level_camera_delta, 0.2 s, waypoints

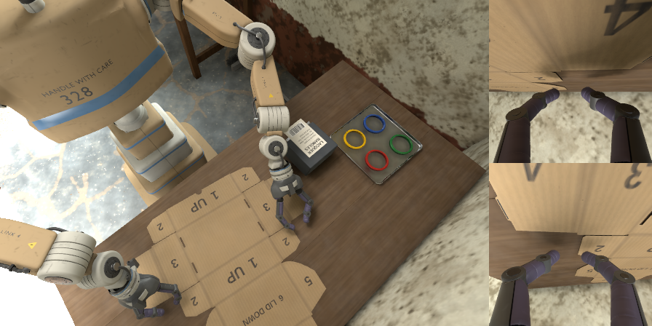R -225 729 -115, 36 84 -40, 83 -8 56, 30, tips 0 -23 146, 0 23 146. L 133 731 100, 33 56 -76, 90 6 43, 30, tips 0 23 146, 0 -23 146. Base. Camera 1585, -3 93 36, 100 3 0

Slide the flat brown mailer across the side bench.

R490519513500500500501t500500500i500500500 L490520515501501499499t500500500i500501500 B500500500
